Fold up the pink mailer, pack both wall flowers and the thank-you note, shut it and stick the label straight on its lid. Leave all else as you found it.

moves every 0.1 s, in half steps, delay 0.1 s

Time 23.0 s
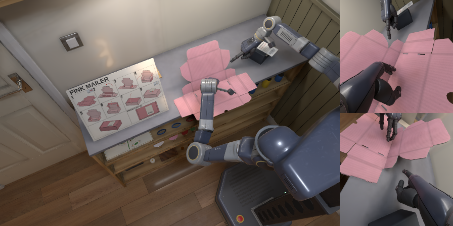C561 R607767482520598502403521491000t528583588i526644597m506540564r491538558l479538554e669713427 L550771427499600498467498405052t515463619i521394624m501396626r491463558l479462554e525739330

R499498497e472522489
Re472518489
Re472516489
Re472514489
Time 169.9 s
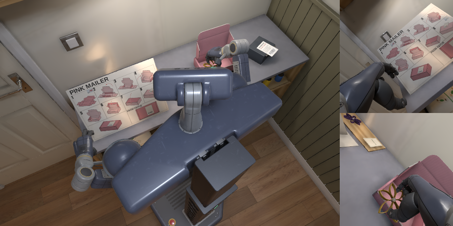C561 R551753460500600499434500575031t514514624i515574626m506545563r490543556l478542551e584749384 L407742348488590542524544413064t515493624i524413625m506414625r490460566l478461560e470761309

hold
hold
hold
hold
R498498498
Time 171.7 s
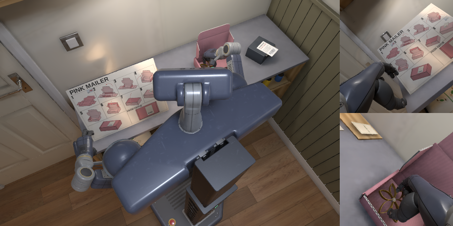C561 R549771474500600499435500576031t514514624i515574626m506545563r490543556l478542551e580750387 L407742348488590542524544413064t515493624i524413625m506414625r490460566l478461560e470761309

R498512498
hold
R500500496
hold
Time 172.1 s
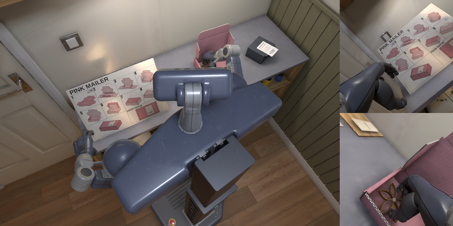C561 R549774474500600500435500576031t514514624i515574625m506545563r490543556l478542551e580751385 L407742348488590542524544413064t515493624i524413625m506414625r490460566l478461560e470761309

Rt501510499i501490499
Rt500503500i500497500
R500500498t500499500i500501500
Rt500498500i500502500
Rt500497500i500503500
Rt500496500i500504500
Rt500488500i500516500m500499505r500498503l501498502
Rt501485499i501520499m500498507r500497504l500499503
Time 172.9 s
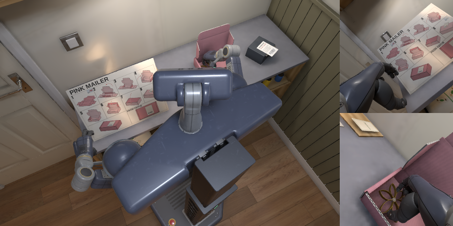C561 R549774473500600500435500576037t514510624i515577626m506545563r490543556l478542551e580751385 L407742348488590542524544413064t515493624i524413625m506414625r490460566l478461560e470761309

Rt501492499i501520498m500498508r500498506l500499504
Rt501499500i501510498m500500506r500499503l500499503
R500494498t500503500i500499500m500501504r500500502l501497504
R500470498i500494501m500501503r500500502l501498503
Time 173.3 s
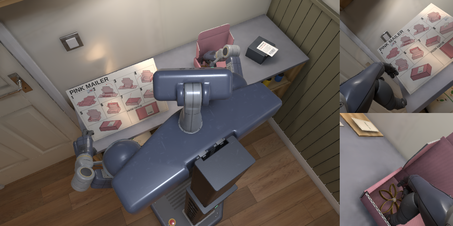C561 R549775474500600500435500576056t515500624i516598624m506543572r490540561l478540555e580751385 L407742348488590542524544413064t515493624i524413625m506414625r490460566l478461560e470761309

R502442498l501500504
R508422492500498500500r500500502l500500502
R514418480500496500500r500500502
R509434452500488500500r500500502l500500501
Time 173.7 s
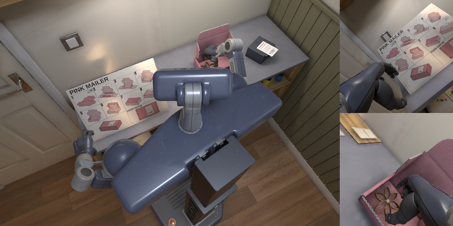C561 R550762473500600500434500575051t515502624i516592625m506544574r490540564l479539559e583748389 L407742348488590542524544413064t515493624i524413625m506414625r490460566l478461560e470761309

R497454426500480500500r500500502e514500478
R471470420500476500500e502506476
R445482429498476500500e490510486
R425490443498478500500e484510498
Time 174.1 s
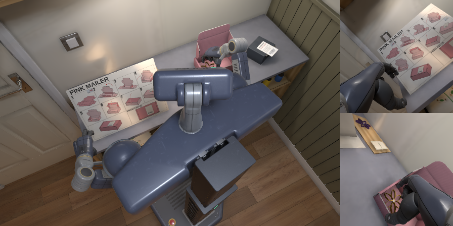C561 R549753460500600500425500567051t515502624i516592625m506544574r490540566l479539560e585748386 L407742348488590542524544413064t515493624i524413625m506414625r490460566l478461560e470761309

R413492457500478500500e484506510
R408492473500474500500
R408492489498470500500
R414490509498468500500
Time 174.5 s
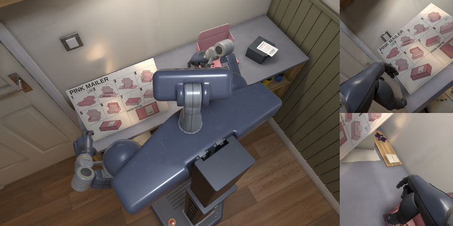C561 R528751451501600500413501550051t515502624i516592625m506544574r490540566l479539560e582749388 L407742348488590542524544413064t515493624i524413625m506414625r490460566l478461560e470761309

R422490527500466502500
R427490539500464502500
R429490545500462502500
R431494551502464502500
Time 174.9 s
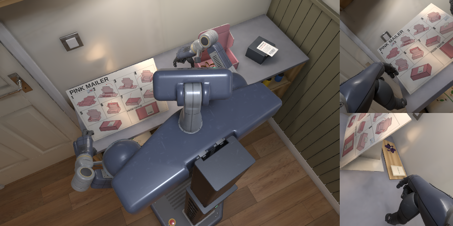C561 R513749456501600499404501528051t515502624i516592625m506544574r490540566l479539560e579741405 L407742348488590542524544413064t515493624i524413625m506414625r490460566l478461560e470761309

R433500557502466502500e461448573
R435504563502466502500e453446569
R437510569502468502500e441446565
R439516569500470502500
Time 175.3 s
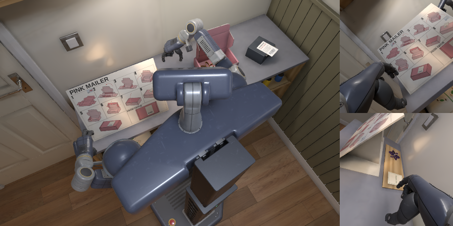C561 R497749469501600499400501501051t515502624i516592625m506544574r490540566l479539560e570730421 L407742348488590542524544413064t515493624i524413625m506414625r490460566l478461560e470760309

R435518561500474502500
R424518535500478500500
R416516505500482500500
R414514477498488500500
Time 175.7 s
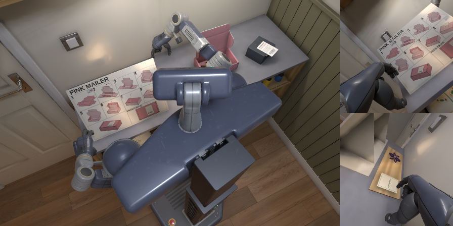C561 R480754481501600498402500479051t515502624i516592625m506544574r490540566l479539560e553719432 L407742348488590542524544413064t515493624i524413625m506414625r490460566l478461560e470761309

R415512461498492500500
R417510455498494500500e448494499
R423510457496496500500
R454506473498498500500
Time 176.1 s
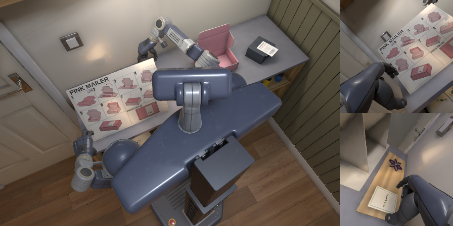C561 R461756473501600495404500473051t515502624i516592625m506544574r490540566l479539560e539716433 L407742348488590542524544413064t515493624i524413625m506414625r490460566l478461560e470761309

R486500488
R502498498
R504498500500500500500
hold
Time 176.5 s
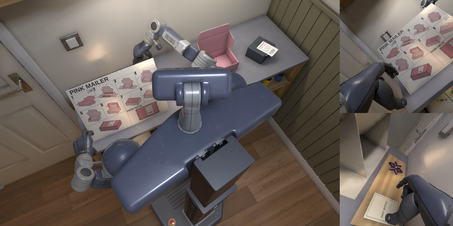C561 R457757471502600495404500472051t515502624i516592625m506544574r490540566l479539560e535716432 L407742348488590542524544413064t515493624i524413625m506414625r490460566l478461560e470760309

hold
hold
R504498498
R506498500 B500500502
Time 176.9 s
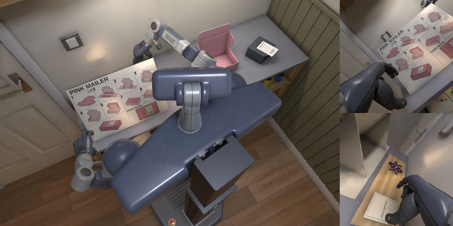C561 R457757471502600495404500472051t515502624i516592625m506544574r490540566l479539560e535716432 L407742348488590542524544413064t515493624i524413625m506414625r490460566l478461560e470760309

R508500502500502500500 B500500504
R510500502 B500499505
R512498502500502500500 B499499505
R514498504500504500500 B499499507
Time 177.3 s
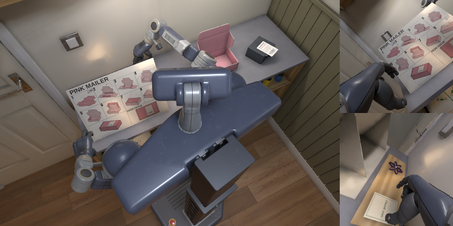C561 R457757471502600495404500472051t515502624i516592625m506544574r490540566l479539560e535716433 L407742347488590542525544414064t515493624i524413625m506414625r490460566l478461560e470760309

R518498504500504500500 B499499508
R520498504500504500500 B500499509
R522500506500504500500 B499499510
R522500508500504500500 B499499512
